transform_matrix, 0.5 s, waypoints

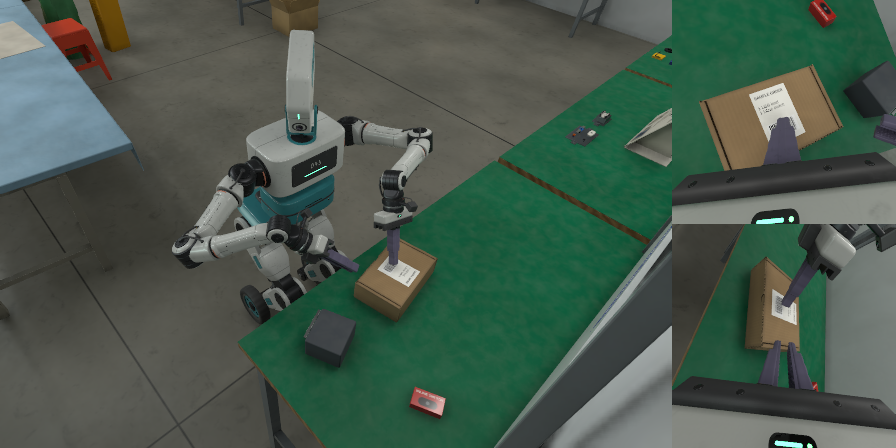R 531 -173 974, 54 60 -58, 71 5 71, 13. L 566 -22 925, 40 -25 -88, -5 -97 25, 0. Base. Camera 1097 -789 2004, -51 48 -71, 66 75 4
right matrix: -0.452 0.708 0.543 0.531 0.796 0.046 0.603 -0.173 0.402 0.705 -0.584 0.974; gripper: 0.013
left matrix: 0.914 -0.052 0.403 0.566 0.055 -0.967 -0.248 -0.022 0.403 0.249 -0.881 0.925; gripper: 0.000
base: 0.000 0.000 0.000

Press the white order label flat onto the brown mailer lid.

right matrix: -0.453 0.706 0.545 0.531 0.797 0.047 0.603 -0.173 0.400 0.707 -0.583 0.975
left matrix: 0.911 -0.051 0.409 0.553 0.055 -0.968 -0.243 -0.022 0.409 0.244 -0.879 0.906
